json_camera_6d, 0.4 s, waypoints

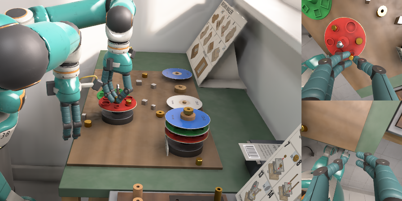R -201 73 924, -5 90 43, 38 41 -83, 19, tips 0 -19 146, 12 18 147, -12 17 146. L -102 -9 1104, -8 88 48, 83 32 -45, 2, tips 0 11 145, 12 -11 147, -12 -6 146. Base. Camera 567, 5 -90 -43
{"right": {"position": [-0.201, 0.073, 0.924], "rotation": [0.925, -0.119, 0.362, 0.378, 0.414, -0.828], "gripper": 0.019, "thumb": [0.000, -0.019, 0.146], "index": [0.012, 0.018, 0.147], "middle": [-0.012, 0.017, 0.146]}, "left": {"position": [-0.102, -0.009, 1.104], "rotation": [0.547, -0.360, 0.756, 0.833, 0.321, -0.450], "gripper": 0.002, "thumb": [0.000, 0.011, 0.145], "index": [0.012, -0.011, 0.147], "middle": [-0.012, -0.006, 0.146]}, "base": [0.000, 0.000, 0.000]}

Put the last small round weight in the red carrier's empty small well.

{"right": {"position": [-0.201, 0.073, 0.923], "rotation": [0.925, -0.119, 0.362, 0.377, 0.414, -0.829], "gripper": 0.019, "thumb": [0.000, -0.018, 0.146], "index": [0.012, 0.018, 0.147], "middle": [-0.012, 0.018, 0.147]}, "left": {"position": [-0.102, -0.003, 1.107], "rotation": [0.549, -0.358, 0.756, 0.832, 0.318, -0.454], "gripper": 0.000, "thumb": [0.000, 0.007, 0.144], "index": [0.012, -0.006, 0.145], "middle": [-0.012, -0.006, 0.146]}, "base": [0.000, 0.000, 0.000]}
